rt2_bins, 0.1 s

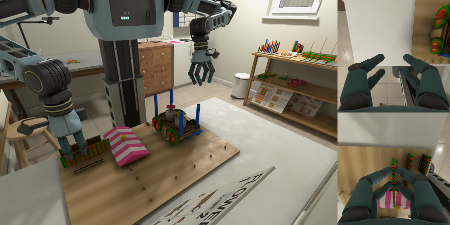R 379 -359 87, 0 -1 -100, -100 -4 0, 2, tips 19 -10 130, 19 8 131, -19 8 131, -19 -9 131. L 325 199 161, 17 -1 -99, -1 -100 0, 38, tips 19 27 131, 19 -27 131, -19 -27 131, -19 27 131. Base. Camera 829 -360 429, -69 51 -51, 59 80 0

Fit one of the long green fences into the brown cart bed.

0 130 143 142 123 127 146 255 128 128 128 128 128 128 128 128 128 128 128 128 128 128 128 128 128 128 168 128 128 128 128 128 128 128 128 128 128 128 128 128 128 128
